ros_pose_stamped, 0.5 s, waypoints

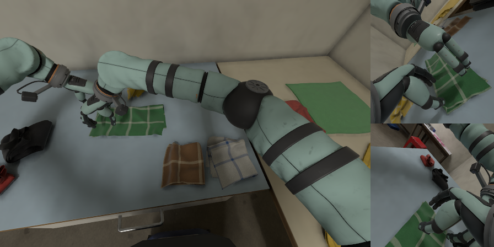R 515 213 179, -1 2 -100, -6 100 2, 43, tips 13 12 104, 18 67 105, 3 67 105. L 589 239 179, 0 -6 -100, -9 99 -6, 39, tips 12 -14 105, 18 -65 106, 4 -65 106. Base. Head -5 38. Camera 228 -5 566, 57 -7 -82, -8 -100 3
right_pose: {position: {x: 0.5149, y: 0.2130, z: 0.1786}, orientation: {x: 0.030, y: -0.999, z: -0.010, w: 0.004}}
right_gripper: {position: 0.0429}
right_thumb: {thumb_x: 0.0127, thumb_y: 0.0115, thumb_z: 0.1045}
right_index: {index_x: 0.0176, index_y: 0.0671, index_z: 0.1053}
right_middle: {middle_x: 0.0030, middle_y: 0.0669, middle_z: 0.1055}
left_pose: {position: {x: 0.5894, y: 0.2389, z: 0.1788}, orientation: {x: 0.045, y: -0.998, z: 0.032, w: 0.000}}
left_gripper: {position: 0.0387}
left_thumb: {thumb_x: 0.0124, thumb_y: -0.0138, thumb_z: 0.1048}
left_index: {index_x: 0.0178, index_y: -0.0650, index_z: 0.1056}
left_middle: {middle_x: 0.0037, middle_y: -0.0653, middle_z: 0.1055}
base: {forward: 0.0000, left: 0.0000, turn_left: 0.000}
head: {pan: -0.087, tilt: 0.664}

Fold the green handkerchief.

right_pose: {position: {x: 0.5163, y: 0.2330, z: 0.1729}, orientation: {x: 0.029, y: -1.000, z: -0.012, w: 0.001}}
right_gripper: {position: 0.0434}
right_thumb: {thumb_x: 0.0128, thumb_y: 0.0112, thumb_z: 0.1045}
right_index: {index_x: 0.0176, index_y: 0.0666, index_z: 0.1053}
right_middle: {middle_x: 0.0030, middle_y: 0.0671, middle_z: 0.1055}
left_pose: {position: {x: 0.6000, y: 0.2341, z: 0.1726}, orientation: {x: 0.029, y: -0.999, z: 0.013, w: 0.001}}
left_gripper: {position: 0.0441}
left_thumb: {thumb_x: 0.0125, thumb_y: -0.0116, thumb_z: 0.1047}
left_index: {index_x: 0.0178, index_y: -0.0680, index_z: 0.1056}
left_middle: {middle_x: 0.0037, middle_y: -0.0665, middle_z: 0.1055}
base: {forward: -0.0001, left: -0.0001, turn_left: 0.000}
